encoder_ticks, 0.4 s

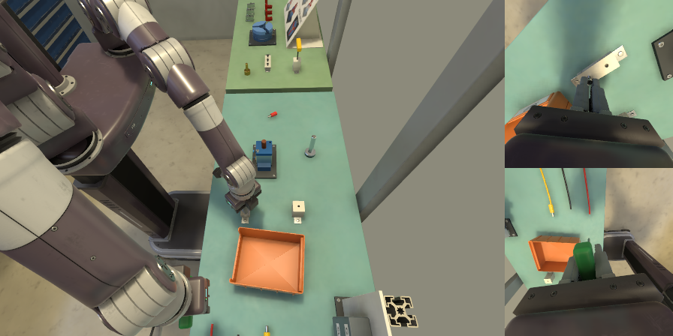R joints 45 25 30 94 0 31 -142, 336 -462 1093, 0 0 -100, -99 -13 0, 24. L joints -47 77 22 38 0 42 1, 406 -188 896, -1 1 -100, 72 70 0, 9. Torso joints 902. Base. Camera 479 -482 1602, -7 53 -85, 100 4 -6
2556,2332,2387,3120,2048,2401,428,24,1509,2929,2303,2485,2048,2530,2064,9,902,0,0,2048

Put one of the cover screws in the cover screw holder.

2556,2331,2387,3120,2048,2401,428,0,1509,2948,2294,2473,2048,2532,2065,0,902,0,0,2048
